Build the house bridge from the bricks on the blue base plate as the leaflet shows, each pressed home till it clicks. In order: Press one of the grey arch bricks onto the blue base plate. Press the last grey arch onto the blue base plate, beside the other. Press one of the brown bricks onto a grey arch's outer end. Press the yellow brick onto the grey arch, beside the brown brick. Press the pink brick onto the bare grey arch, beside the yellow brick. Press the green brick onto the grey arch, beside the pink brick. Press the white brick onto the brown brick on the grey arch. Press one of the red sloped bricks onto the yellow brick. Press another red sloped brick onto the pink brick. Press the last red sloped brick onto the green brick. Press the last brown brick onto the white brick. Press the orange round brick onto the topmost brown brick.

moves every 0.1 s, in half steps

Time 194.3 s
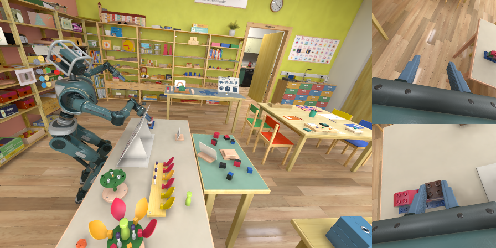C526 R431652578570572503505499400030e391616502 L340589693573566519525500403055e234588683

R499494503
R500494504
hold
R500500500
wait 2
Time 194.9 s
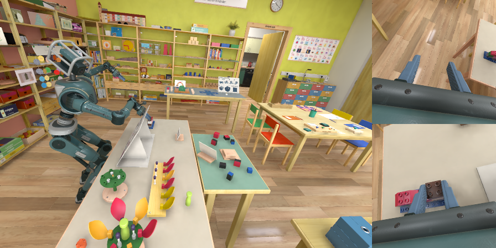C526 R431651578569572503505499400030e391615502 L340589693573566519525500403055e234588683

hold
R502502499
R503504498
R502506496
R500508500
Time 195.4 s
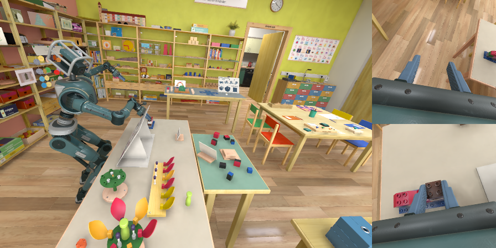C526 R432652578569572503505499400030e391616502 L340589693573566519525500403055e234588683

R498516501
R498526501499500503500
R499540498498498508500
R497552499
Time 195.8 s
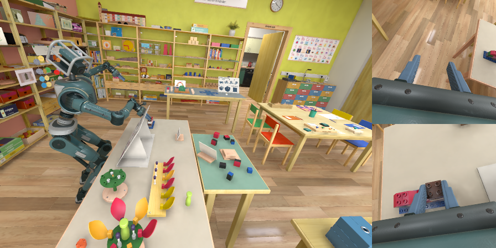C526 R432652578570571504506500400030e391616502 L340589693573566519525500403055e234588683

R497556499497500509500
hold
hold
R499538498498498508500
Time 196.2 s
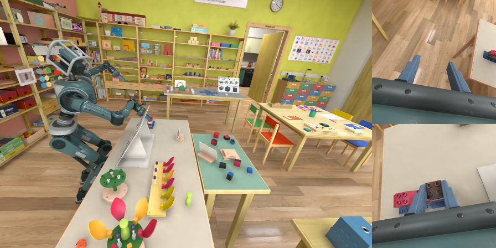C526 R432652578571570504505500400030e391617502 L339589693573566519525500403055e234588683

R499520498497498507500
R499508498
R498496501498500504500
R498494501
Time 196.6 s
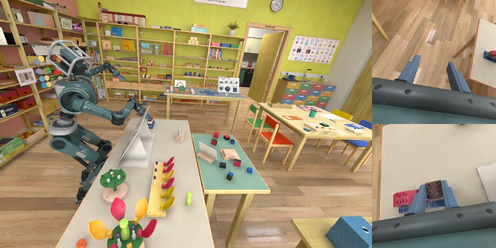C526 R432652578569572503506499400030e391616502 L340589693573566519525500403055e234588683

R500496504
hold
hold
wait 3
R499500498
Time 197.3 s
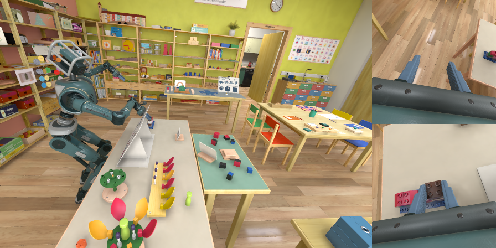C526 R432652579569572503506499400030e391616503 L340589693573566519525500403055e234588683

R501502497
R501506497
R500508500
R500516500
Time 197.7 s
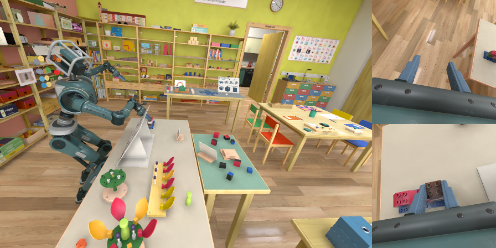C526 R432653578570572503505499400030e391616502 L340589693573566519525500403055e234588683

R500524500499500503500
R499536498499500506500e498506501
R497544499498500508500
R497546499499500510500
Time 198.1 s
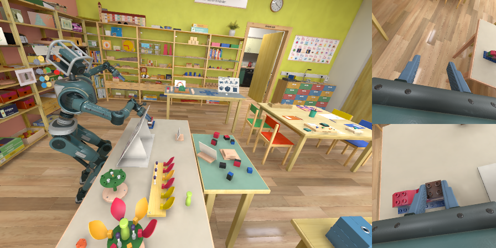C526 R432653578570571503505499400030e391616503 L340589693573566519525500403055e234588683

R497548499
hold
hold
R499548498499500513500
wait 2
R499532498499500510500
R500520500499500506500
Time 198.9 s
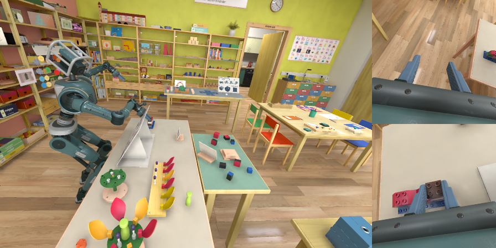C526 R432653578570571503505499400030e391616503 L340589693573566519525500403055e234588683

R500510500499500503500
R500502500500500500514
hold
R500500500
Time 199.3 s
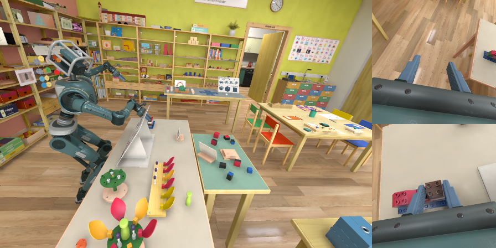C526 R432654578571571503505499400041e391616503 L340589693573566519525500403055e234588683

hold
hold
hold
R500492500500500500512
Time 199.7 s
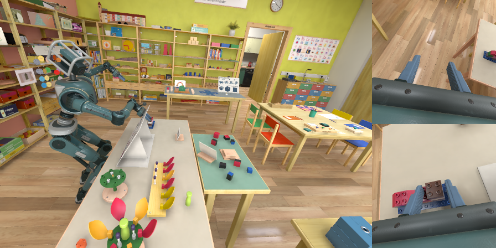C526 R432653578570571503505499400044e391616503 L340589693573566519525500403055e234588683

R500480500500500500514
R502460499500498500500
R508440497500496500500
R517424494500490500500
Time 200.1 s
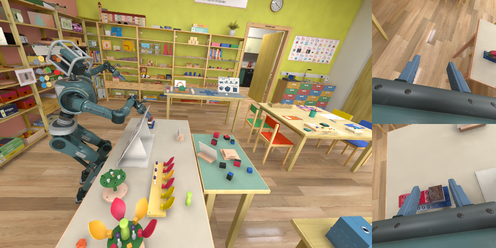C526 R433645578570571504506499400058e392612502 L340589693573566519525500403055e234588683

R529414493501486497500
R537410495501484497500
R546408497500480500500
R553410501500480500500
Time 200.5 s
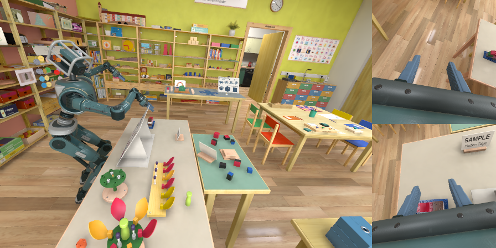C526 R441625577570571513519499402058e393603498 L340589693573566519525500403055e234588683

R560414504501480497500
R560422509501482497500
R557432511501484497500
R544450510502486499500
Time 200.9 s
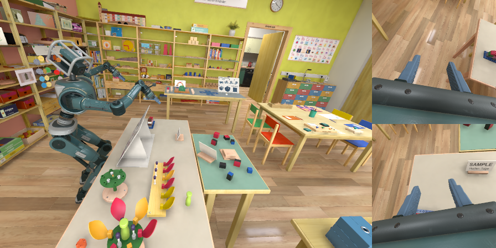C526 R454608579568570523532500405058e394595500 L340589693573566519525500403055e234588683

R528470506500492500500
R514486503500496500500
hold
R500500500
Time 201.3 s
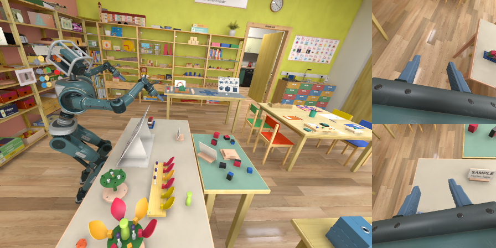C526 R458603580567570526537500407058e394593502 L340589693573566519525500403055e234588683

hold
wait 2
B501499498
B502496491
B505492482
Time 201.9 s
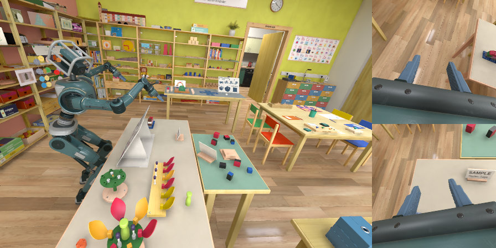C526 R459603576567570525535500406058e394593500 L344589692573566517523500403055e236588683

B508487473
B510483464
B511479456
B513476449
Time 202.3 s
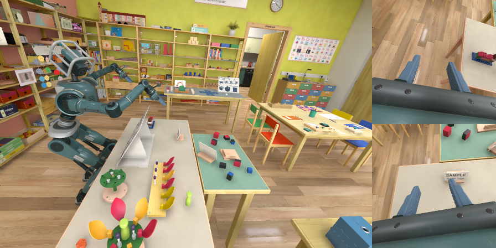C526 R468603549570570517523500403058e394593484 L367589677575566508511500401055e256588683

B515473442
B517470436
B518467431
B519465427
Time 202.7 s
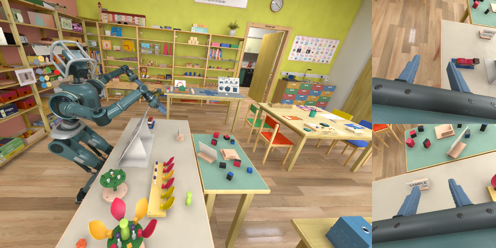C526 R474603501572570502503500400058e389593454 L401589648575566493491500400055e292588676

B519463423
B520462421
B520462421
B519463422
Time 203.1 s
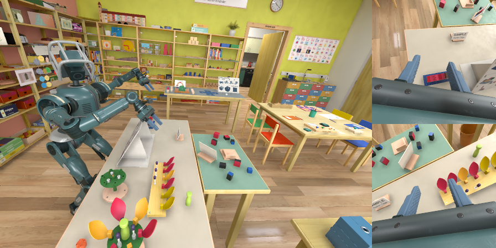C526 R469604443570570485479500402058e375593419 L434589603571566475467500406055e335588657

B519464423
B519465426
B518466429
B517468433
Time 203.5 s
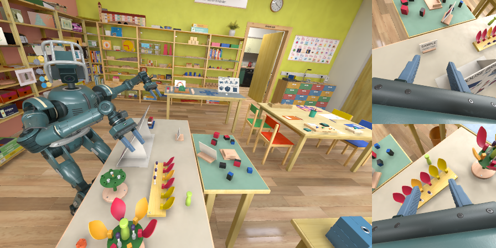C526 R451604393565570470457500410058e353593389 L453589556563566460447500415055e370588631

B516471438
B514474445
B512478453
B511481460
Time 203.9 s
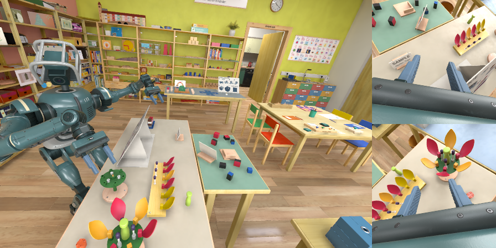C526 R431604360559570459443500418058e333593371 L460589521556566450434500425055e391588606

B509485468
B507490477
B504494486
R501498502
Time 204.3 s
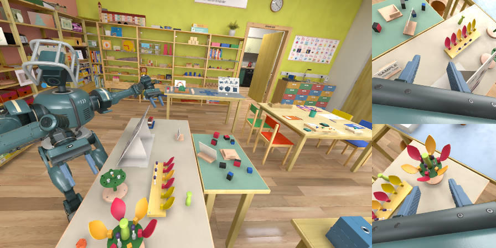C526 R423604348556570456438500421058e323593364 L461589507553566447429500430055e399588594

hold
hold
hold
hold
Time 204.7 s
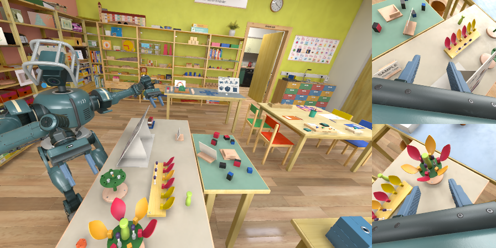C526 R423603348556570456438500422058e323593364 L461589507553566447429500430055e399588594

R500512496500496500500
R497526492500492500500
R495550484499486498500
R495570477499482498500
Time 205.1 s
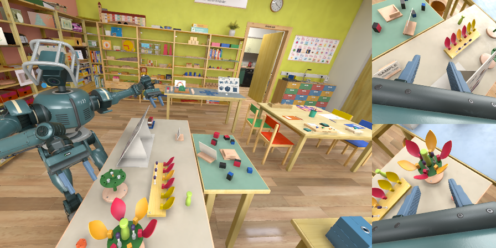C526 R422612345560569460445500417058e320597363 L461589507553566447429500430055e399588594

R494584473499478498500
R494586473499476498500
R492590472499474498500
R492590472499474498500
